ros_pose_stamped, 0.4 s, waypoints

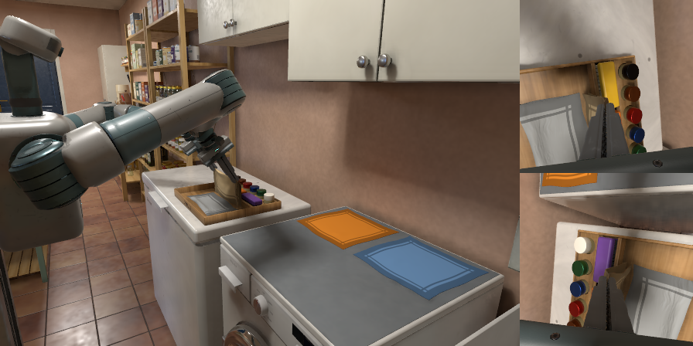R 683 108 133, 53 -4 -85, -85 7 -53, 2. L 700 321 132, 53 -5 -85, 85 -7 53, 3. Base. Camera 50 -976 505, 55 79 -27, 82 -57 0
right_pose: {position: {x: 0.6834, y: 0.1080, z: 0.1330}, orientation: {x: -0.651, y: 0.708, z: -0.201, w: 0.187}}
right_gripper: {position: 0.0025}
left_pose: {position: {x: 0.7005, y: 0.3212, z: 0.1322}, orientation: {x: 0.706, y: 0.652, z: 0.185, w: 0.204}}
left_gripper: {position: 0.0026}
base: {forward: 0.0000, left: 0.0000, turn_left: 0.000}

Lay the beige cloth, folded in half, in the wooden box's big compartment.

right_pose: {position: {x: 0.6091, y: 0.1148, z: 0.0692}, orientation: {x: -0.650, y: 0.708, z: -0.201, w: 0.187}}
right_gripper: {position: 0.0037}
left_pose: {position: {x: 0.6263, y: 0.3278, z: 0.0688}, orientation: {x: 0.706, y: 0.652, z: 0.185, w: 0.204}}
left_gripper: {position: 0.0043}
base: {forward: 0.0000, left: 0.0001, turn_left: 0.000}
